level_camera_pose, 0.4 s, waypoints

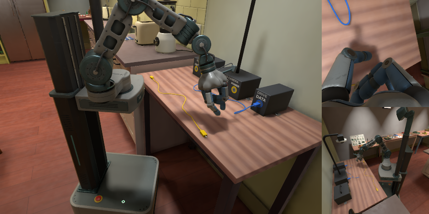R 243 398 659, 35 90 -26, -61 1 -80, 30, tips 0 -24 157, -23 0 94, 0 24 158, 16 0 122. Base. Camera 482, 1 51 86, 100 -1 0
R561599415535590474439501420030t500500500i500500500m500500500r500500500 B500500500

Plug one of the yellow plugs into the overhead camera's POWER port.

R545606406518589458408500461029t500500499i500500504r508500487
